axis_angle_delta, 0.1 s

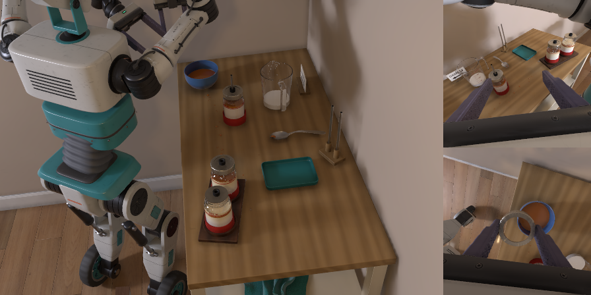R 525 -52 243, 0 0 -100, 63 -78 0, 71. L 303 -121 327, -9 -86 -50, -99 10 0, 104. Base. Camera -862 -1016 1163, 64 38 -67, 44 -89 -8

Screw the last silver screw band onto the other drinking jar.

right position: 0.0 0.0 0.0; gripper: 6.1
left position: 0.0 -0.1 0.0
base: 0.0 0.0 -5.0
